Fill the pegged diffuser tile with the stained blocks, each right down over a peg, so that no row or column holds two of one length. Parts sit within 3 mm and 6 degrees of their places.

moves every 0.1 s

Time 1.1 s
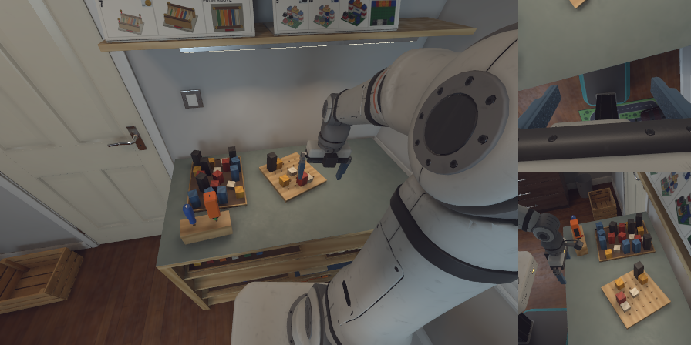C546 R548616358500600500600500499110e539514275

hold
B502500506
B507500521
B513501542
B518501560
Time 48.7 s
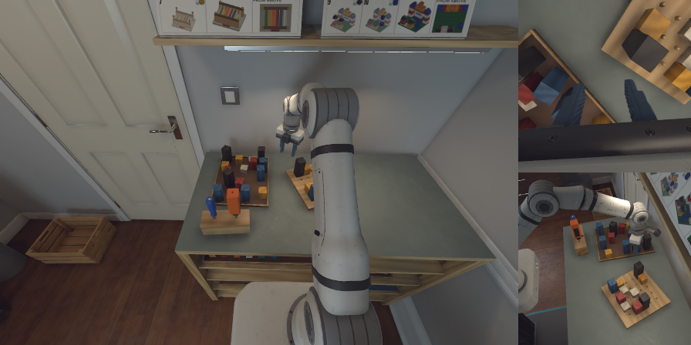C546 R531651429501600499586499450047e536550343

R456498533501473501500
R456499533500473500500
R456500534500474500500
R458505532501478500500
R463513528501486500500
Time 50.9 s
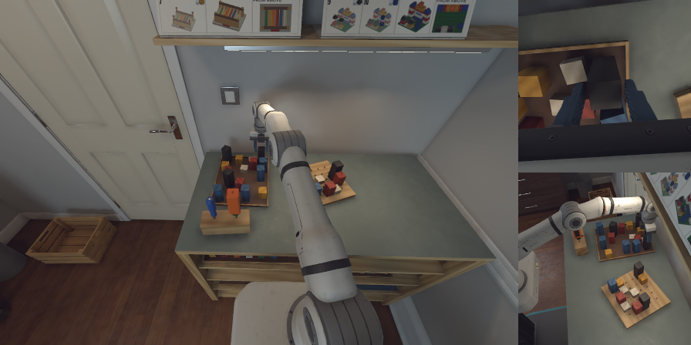C546 R504667450501600500600499496047e520587361

hold
R500499500
R500499500500499500481
hold
hold
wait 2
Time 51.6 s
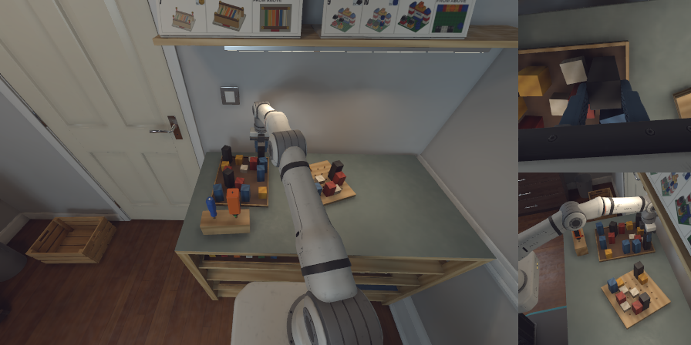C546 R504667450501600500600499496036e520587361

hold
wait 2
R500490500
R500479500
R501467500
R501463498
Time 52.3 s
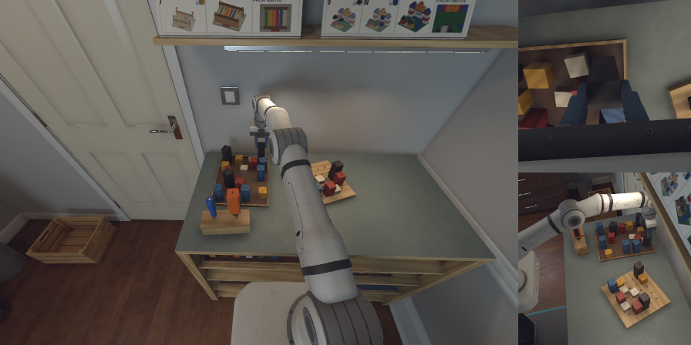C546 R504658451501600500600499496036e521585360

R501460498
R504461496
R515463487499499500500
R527467476499498500500
R537473467500496500500
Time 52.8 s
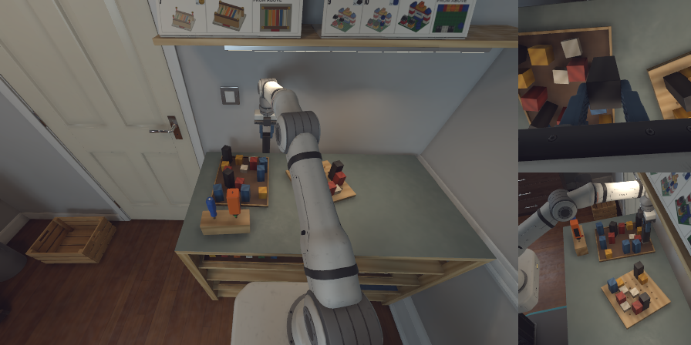C546 R511640444501600500600499498036e524569354

R541480463500493500500
R543485462500492500500
R543487462499492500500
R544488461499492500500
R544489461499492500500
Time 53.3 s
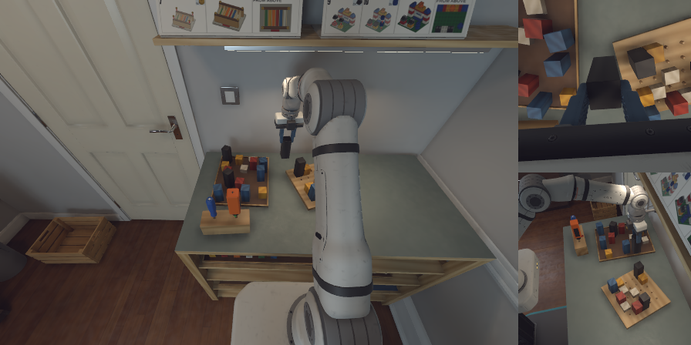C546 R533633425500600500599500512036e535545338

R544489462500492500500
R544488462500493500500
R544488461500493499500
R544489461499492499500
R544491461499492499500
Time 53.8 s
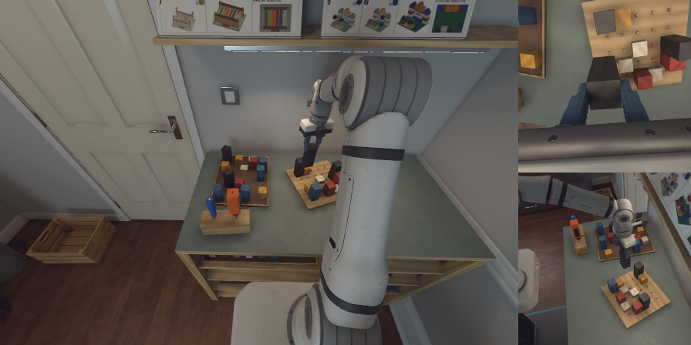C546 R555627405500600500597500526036e544531322

R543493462499493500500
R540501465500495500500
R534509471
R522516482
R510517492
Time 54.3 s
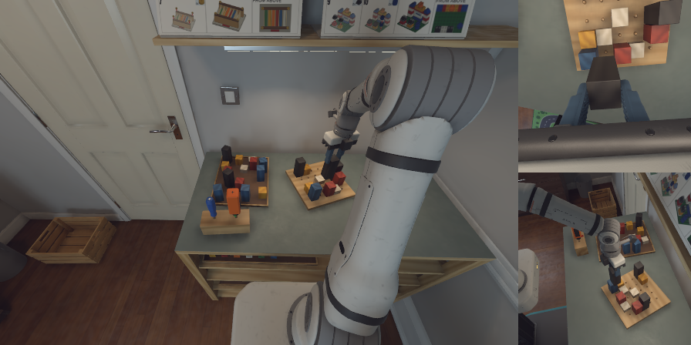C546 R571630391500600500595500531036e550526312

R502512498
hold
R500499500
hold
hold
R500509500
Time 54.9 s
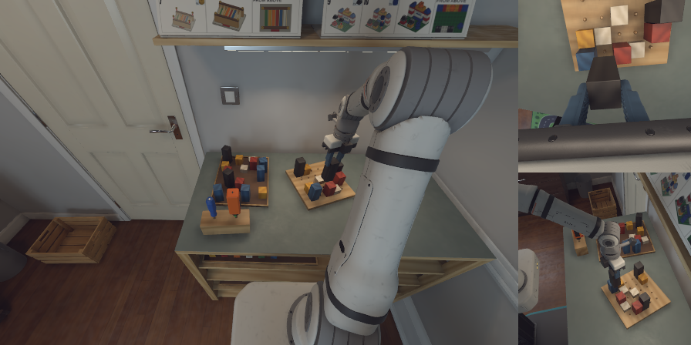C546 R572633391500600500595500531036e551526312

R501519499
R501524500
R501522500501500500500
R499519500
R498518499
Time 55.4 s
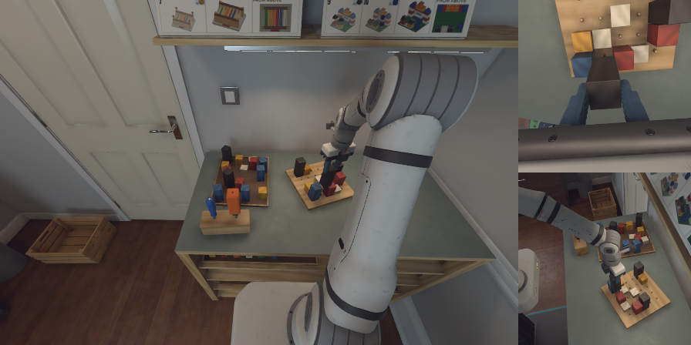C546 R572643391500600501595500531036e552529317

R499518499
R500518500
R501518500
R501518500
R500517500
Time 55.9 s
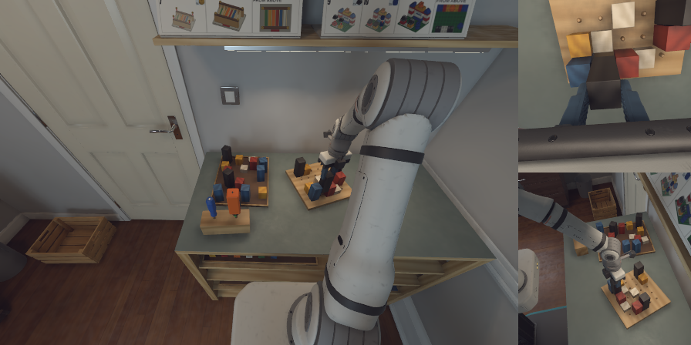C546 R572652391500600501595500531036e553532321

R500517499
R500517500
R500517500
R500515500
R500511500
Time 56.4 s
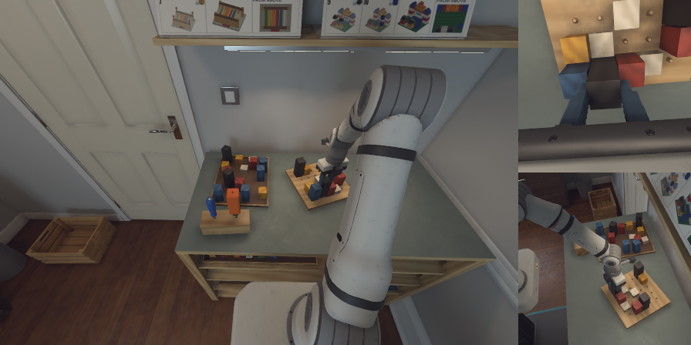C546 R572661390500600501595500531036e555536326

R500506500
hold
hold
R500501500500500500511
hold
hold
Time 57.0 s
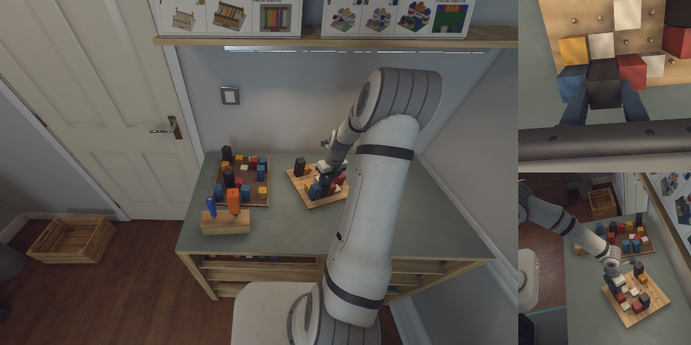C546 R572663391500600500595500532041e555536327

R500500500
R500498500
R500490500
R499481500
R495473502
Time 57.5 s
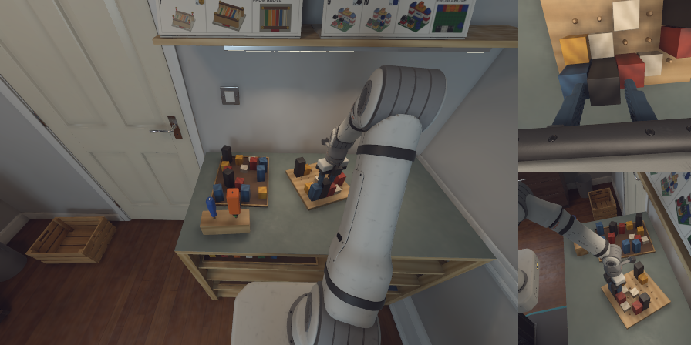C546 R572659391500600501595500531047e554535325

R487471505500499500500
R473475512500495500500
R461482519500491500500
R453490523499486500500
R451496524499482500500
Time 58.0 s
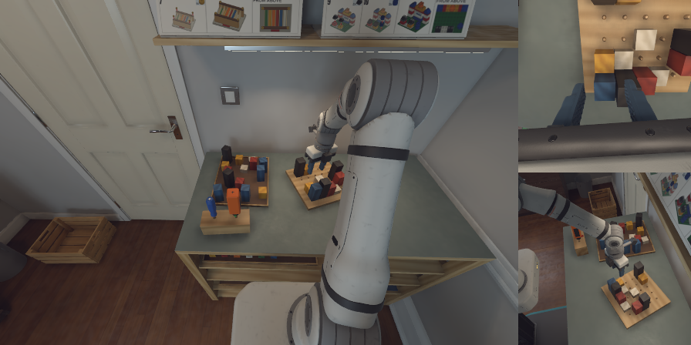C546 R557648398500600501591500542047e547533324

R450500524500480500500
R449500524500480501500
R449501524500480501500
R450501525500480500500
R451501525500480500500
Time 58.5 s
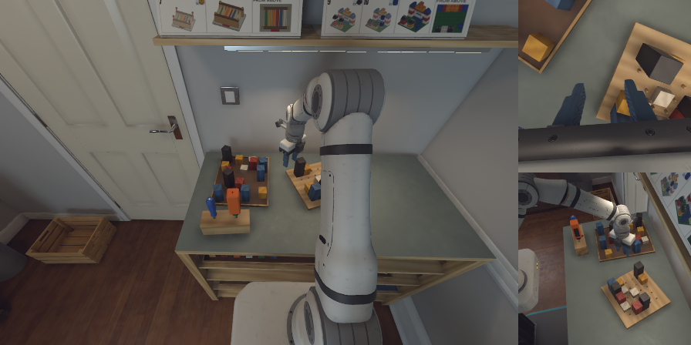C546 R532649410500600500570500571047e535539332

R450500524500480500500
R450500524501480501500
R450501524501480501500
R450501524500480500500
R450501525500480500500
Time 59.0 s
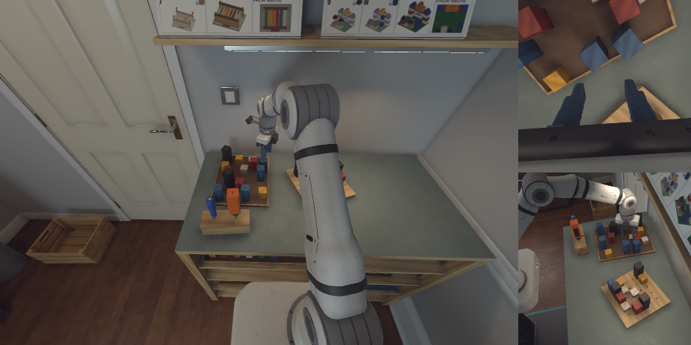C546 R506649423500600500541500591047e523549340

R450503525500482500500
R452507523501484500500
R457514521501489500500
R464519517500494501500
R478521511
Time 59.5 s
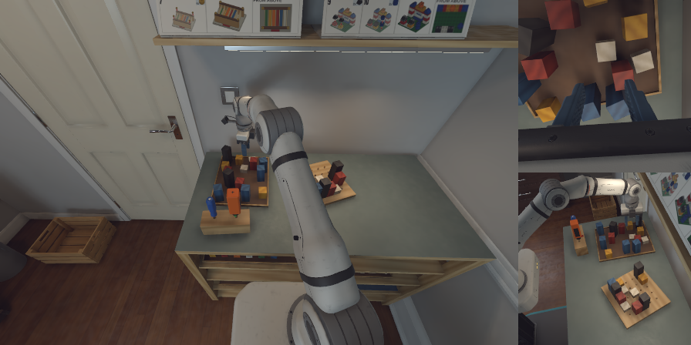C546 R483654434501600500518500598047e511566350

R491518505
R498510501
R500504500501500500500
hold
hold
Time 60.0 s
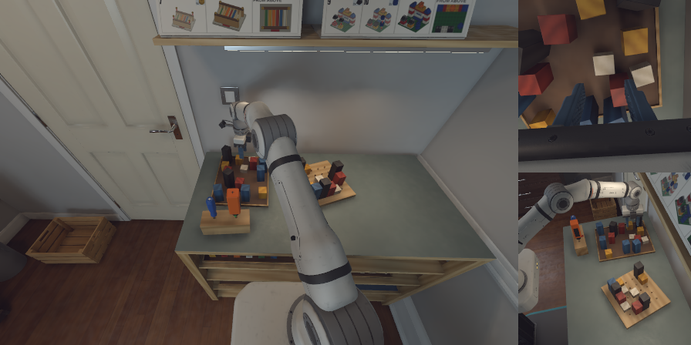C546 R481660435500600500518500598047e509570351

R500499499
R500504499
R500514499500499500500
R500527500
R500537501500499500500
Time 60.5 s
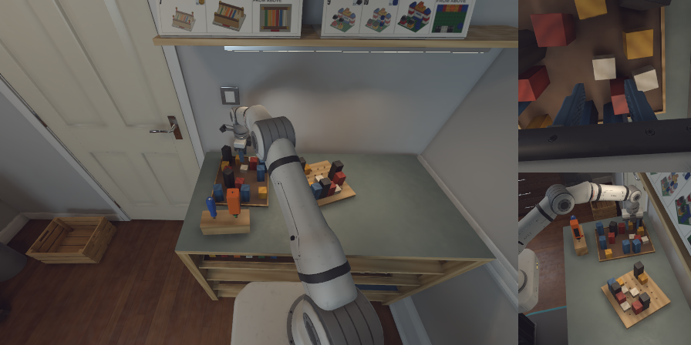C546 R481667435500600500517500599047e509572352

R500538500
R500530500
R500518500
R500508500
hold
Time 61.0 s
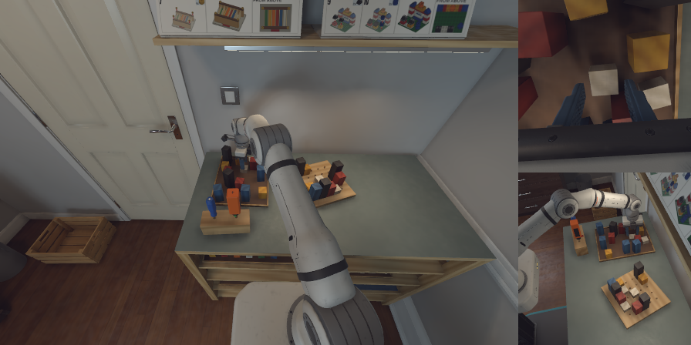C546 R481678435500600500517500599047e508579355

hold
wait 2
R500504499
R500509499
R500512499
R500511500
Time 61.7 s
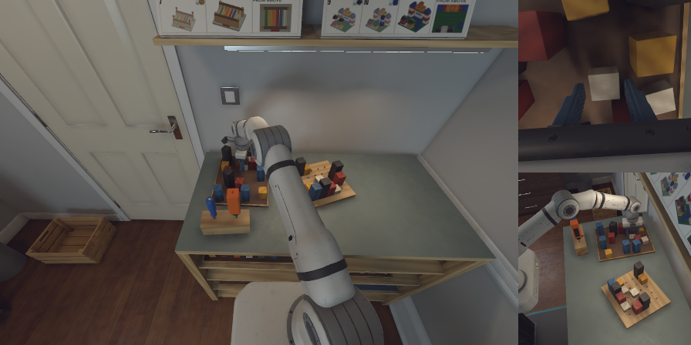C546 R481681435500600500517500599047e508581355

R500509500
R500508500
R500505500
hold
hold
R500499500500500500481
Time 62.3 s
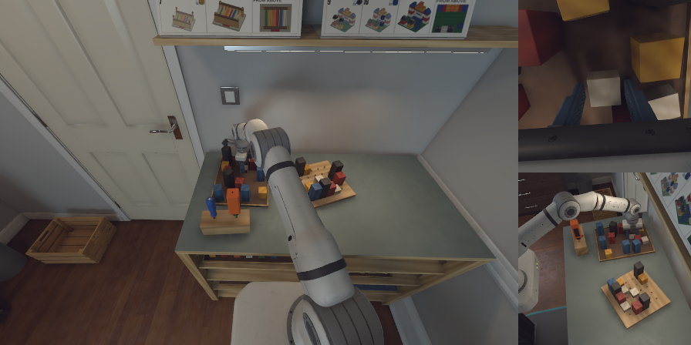C546 R481684435500600500517500599047e508583356

hold
hold
hold
hold
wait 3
R500490499
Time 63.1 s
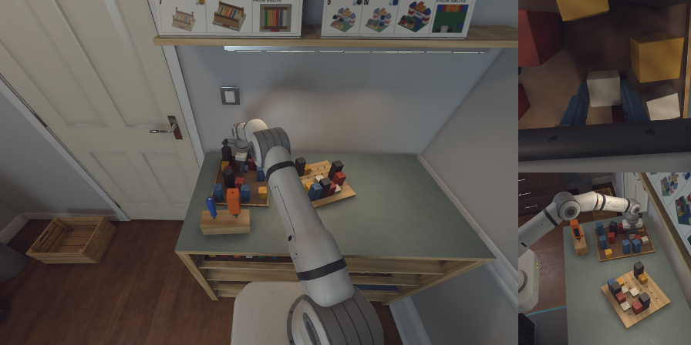C546 R481684435500600500517500599036e508583356

R500480499
R500470499
R501467499
R501463500
R504463500
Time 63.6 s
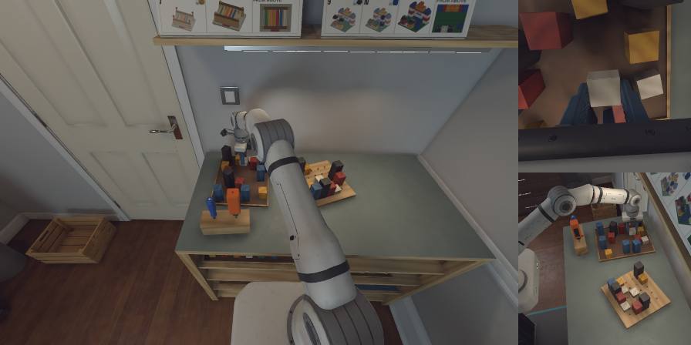C546 R481668435500600500517500599036e509575353

R514465499500501500500
R528468500500503500500
R542473501500508500500
R550480501500514500500
R554486500500518500500
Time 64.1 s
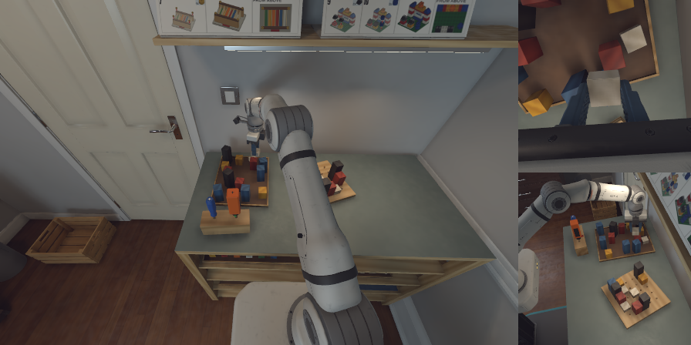C546 R499655435500600501530499595036e518564350

R555489500500519500500
R556490501500519500500
R556491501499519499500
R556491501499519499500
R556491501500519500500
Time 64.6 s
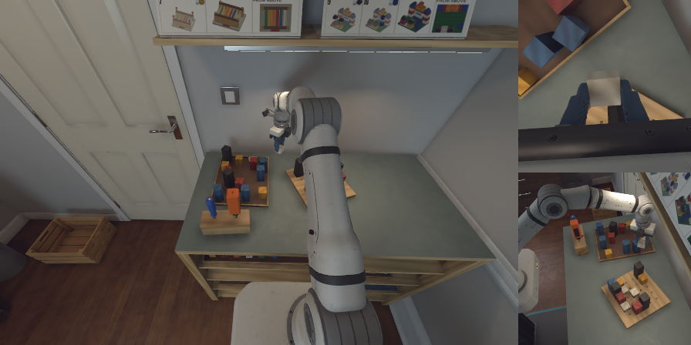C546 R527650436500600500560500580036e532558348

R556490500500520500500
R555490500500520500500
R555491501500519499500
R555491501500519499500
R556491501500519500500
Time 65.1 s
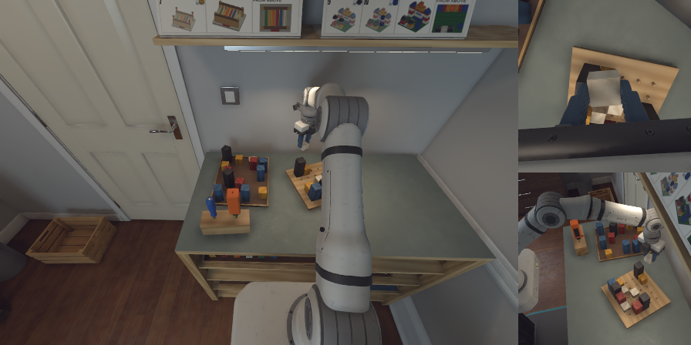C546 R555645436501600500584500555036e545557348

R556491501500519500500
R556494501500518500500
R554497501500515500500
R549504500500509500500
R541511500500504500500
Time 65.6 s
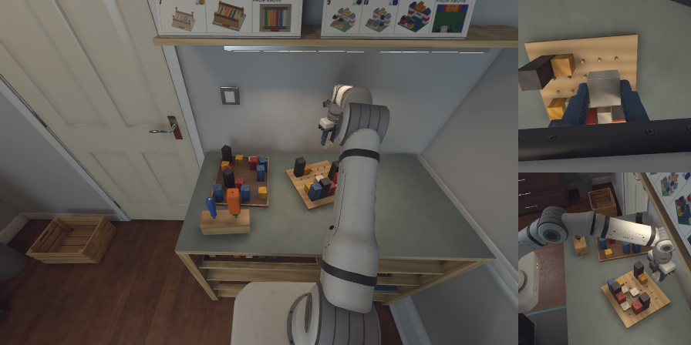C546 R582645436500600500595500533036e559561349

R525516501500502499500
R511517501
R502511500
hold
hold
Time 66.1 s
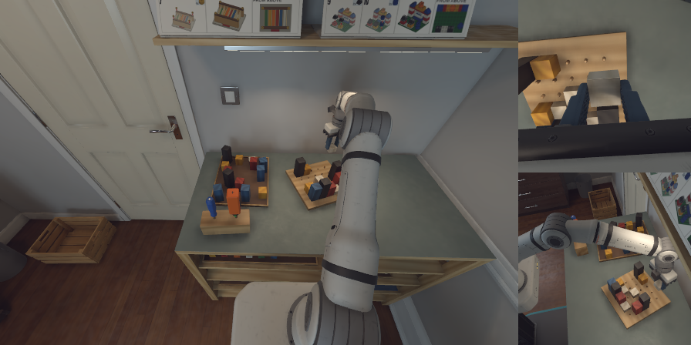C546 R587650437501600500595500531036e562566350

hold
hold
R499508499
R499518498499500500500
R499528499
R500534500
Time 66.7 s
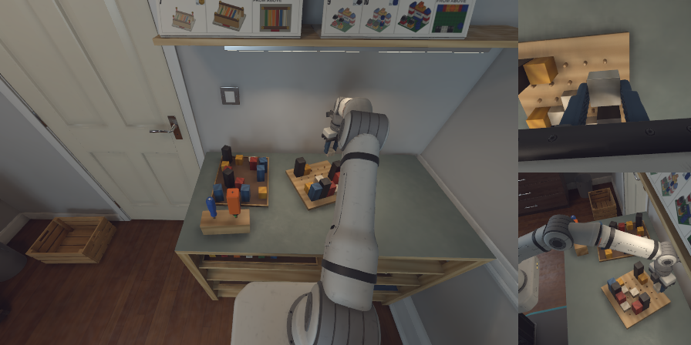C546 R587658436501600499595500531036e563568351

R500537500
R500536500
R500533500
R500530500
R500523500
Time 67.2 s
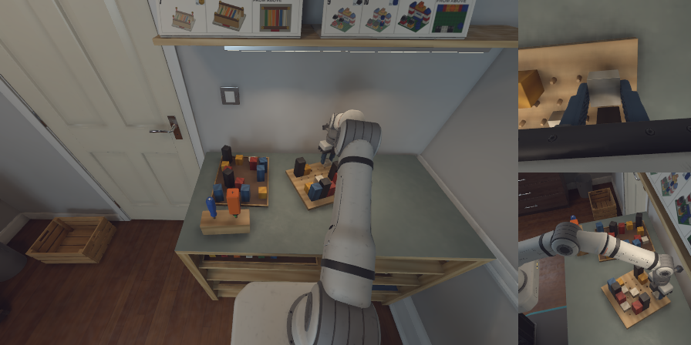C546 R587675436501600499595500532036e564576355

R500518500
R500513500
R500510500
R500506500
hold
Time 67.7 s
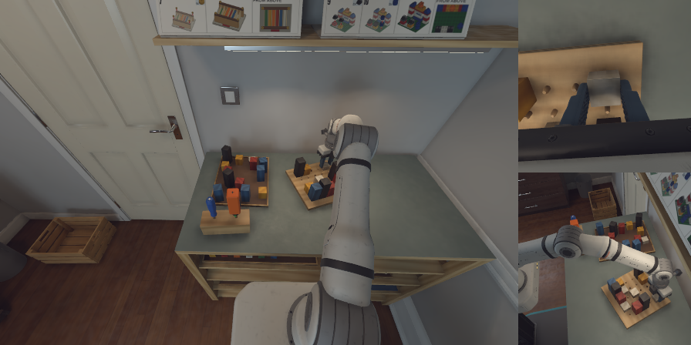C546 R587680436500600499595500532036e564580356

hold
R500501500500500500511
hold
hold
hold
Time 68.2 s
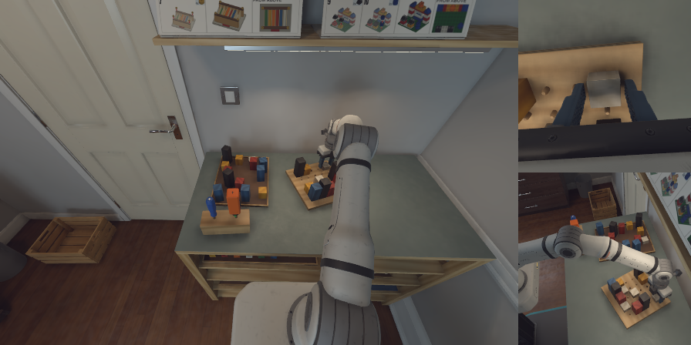C546 R587681436500600499595500532047e564580356

R500494499
R500485499
R500475499
R499468499
R492465501
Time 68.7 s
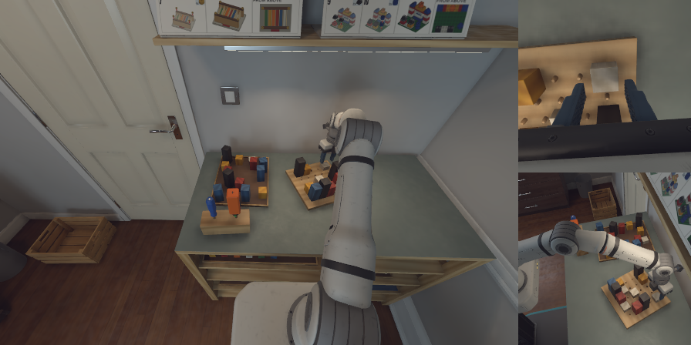C546 R586670436501600499595500532047e563575354

R479466501500501500500
R464471503501502500500
R453477504502503500500
R447484505503504501500
R445488505503505501500
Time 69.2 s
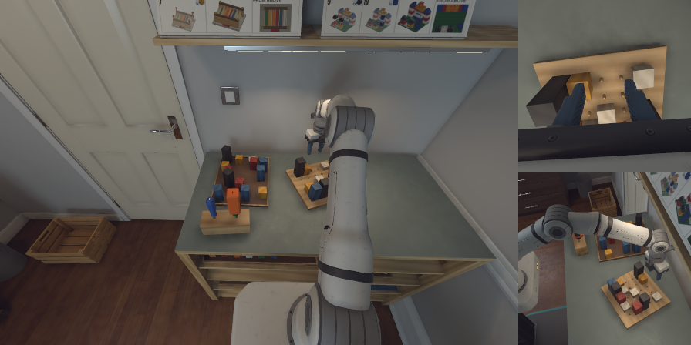C546 R566658438500600502596499527047e554564352

R444490505503505501500
R444491505503505501500
R444491505504505502500
R445491505504505502500
R445491505504505501500
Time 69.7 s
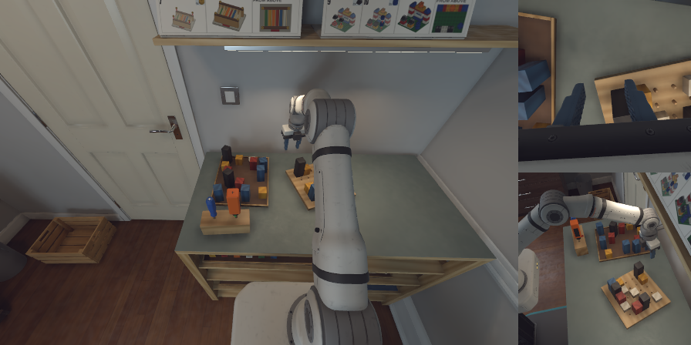C546 R537654441499600509598500518047e540559350

R445491505503505501500
R444491505503505501500
R445491505504505501500
R444492505504505500500
R444494505504504500500
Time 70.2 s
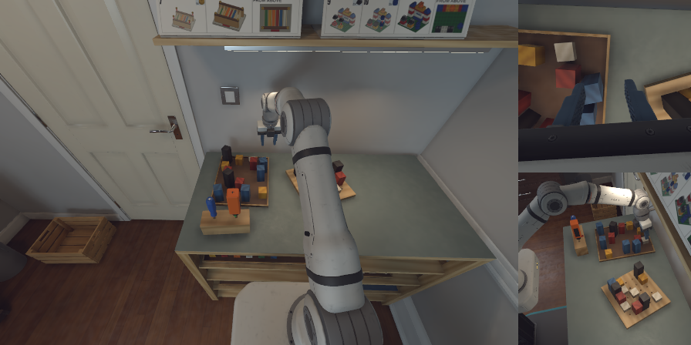C546 R509650444500599515600499509047e526559348

R447501505503503501500
R454509504
R467515503
R482518501500501500500
R494514500
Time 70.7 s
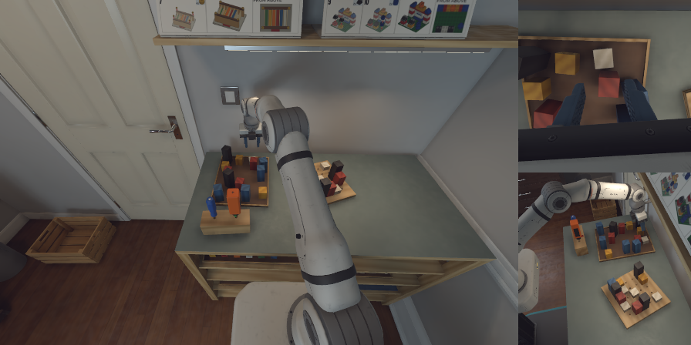C546 R492655445500599517600499506047e516565350

hold
R500501500
hold
hold
R500503508500499500500
R499508516500498500500
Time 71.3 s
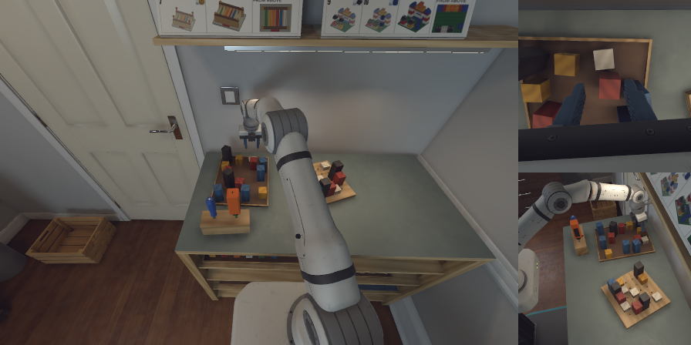C546 R492657446499599517600500507047e515567351

R499519517
R499528512
R500536505
R500539502
R500534501
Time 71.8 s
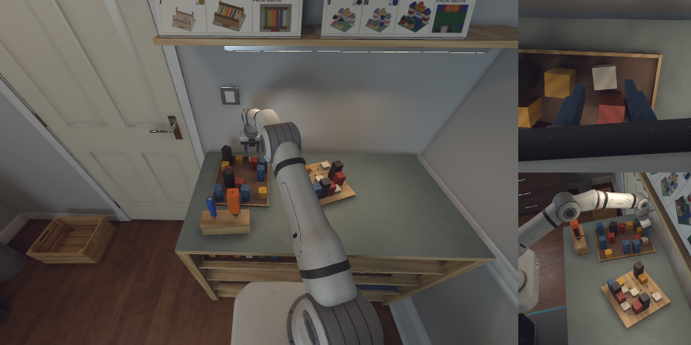C546 R491671451499599517600500508047e514580357

R500524500
R500511500
hold
hold
hold
R500500499
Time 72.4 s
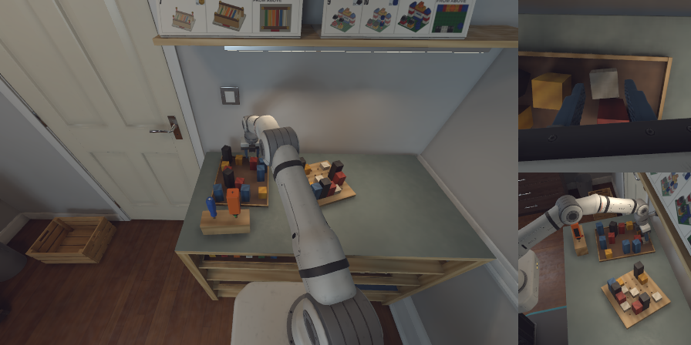C546 R491678451499599517600500508047e514583358

R500501499
R500507499
R500513500
R500516500500499500500
R500513500
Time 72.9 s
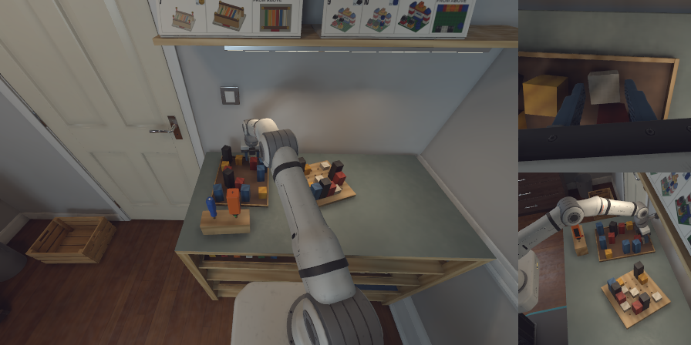C546 R491683451499599517600500509047e514586359

R500507499
hold
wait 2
R500500500500500500481
hold
hold
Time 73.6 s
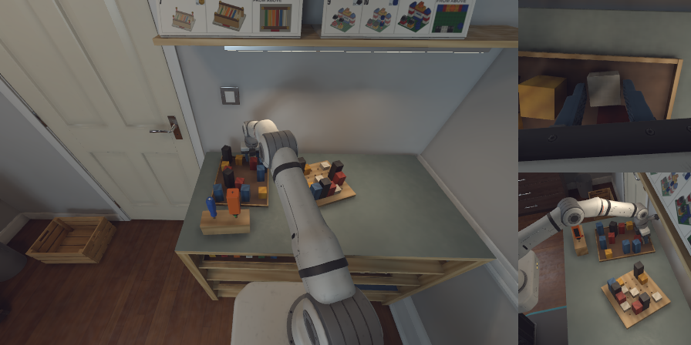C546 R491684451499599517600500509039e514587359

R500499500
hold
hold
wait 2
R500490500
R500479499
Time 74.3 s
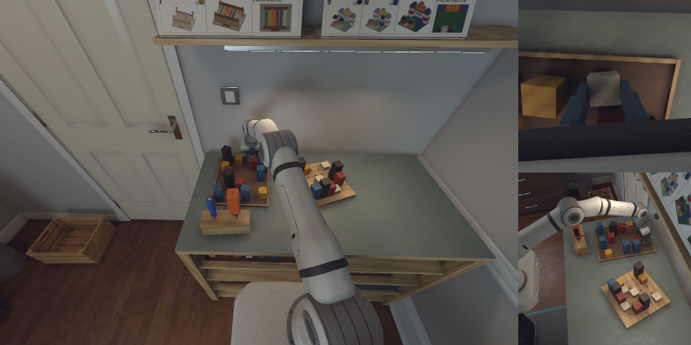C546 R491682451499599517600500509036e514586359

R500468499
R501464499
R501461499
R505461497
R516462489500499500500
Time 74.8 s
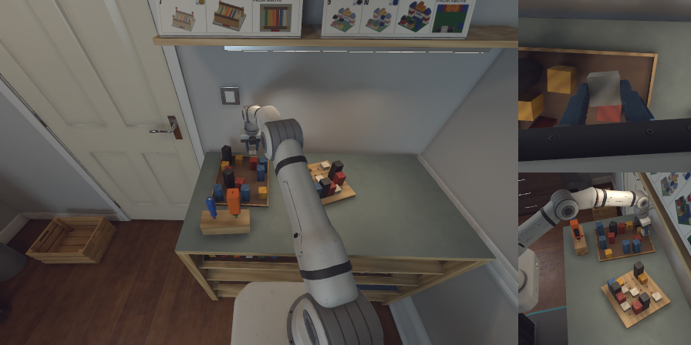C546 R493663450499598517600500509037e515576355

R529465481500498500500
R539471474500496500500
R544477471499495500500
R547482470499494500500
R548484469499494500500
